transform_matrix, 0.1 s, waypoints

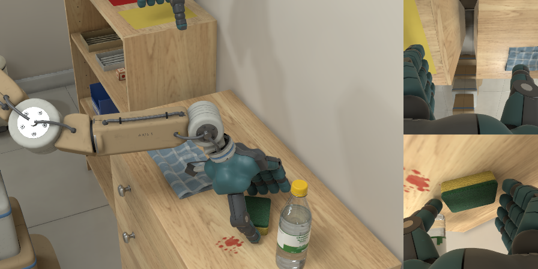R 631 -664 45, 44 -17 -88, 67 72 20, 111, tips 0 -70 181, 43 67 184, 14 67 184, -14 67 184, -43 67 184. L 659 -68 288, 1 0 -100, 1 -100 0, 156, tips 0 97 180, 43 -93 183, 14 -93 183, -14 -93 183, -43 -93 183. Camera 91 -1513 940, 35 74 -57, 91 -42 0
right matrix: -0.597 0.669 0.443 0.631 0.678 0.716 -0.167 -0.664 -0.429 0.200 -0.881 0.045; gripper: 0.111; thumb: 0.000 -0.070 0.181; index: 0.043 0.067 0.184; middle: 0.014 0.067 0.184; ring: -0.014 0.067 0.184; little: -0.043 0.067 0.184
left matrix: 1.000 0.006 0.006 0.659 0.006 -1.000 -0.002 -0.068 0.006 0.002 -1.000 0.288; gripper: 0.156; thumb: 0.000 0.097 0.180; index: 0.043 -0.093 0.183; middle: 0.014 -0.093 0.183; ring: -0.014 -0.093 0.183; little: -0.043 -0.093 0.183

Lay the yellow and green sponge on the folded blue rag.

right matrix: -0.603 0.666 0.440 0.632 0.679 0.718 -0.155 -0.664 -0.419 0.205 -0.885 0.041; gripper: 0.074; thumb: 0.000 -0.051 0.181; index: 0.043 0.048 0.184; middle: 0.014 0.048 0.184; ring: -0.014 0.048 0.184; little: -0.043 0.048 0.184
left matrix: 1.000 0.003 -0.002 0.659 0.003 -1.000 0.002 -0.068 -0.002 -0.002 -1.000 0.288
